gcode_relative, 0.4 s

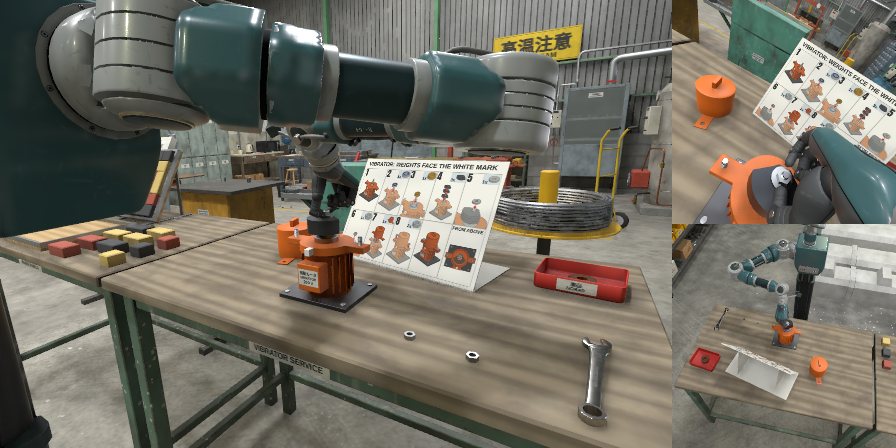R 480 -53 1023, 1 21 -98, 100 -1 0, 15, tips 17 26 106, 17 68 107, 6 43 74, -10 40 66, -21 39 59. Base. Camera -159 -489 1190, 82 53 -23, 53 -85 -4

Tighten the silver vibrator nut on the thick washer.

G91 G1 X0.4 Y1.3 Z-0.3 A0.0 B0.0 C0.0 S6.5
M100 (thumb) -0.4 5.2 0.2
M100 (index) -0.1 -6.5 0.6
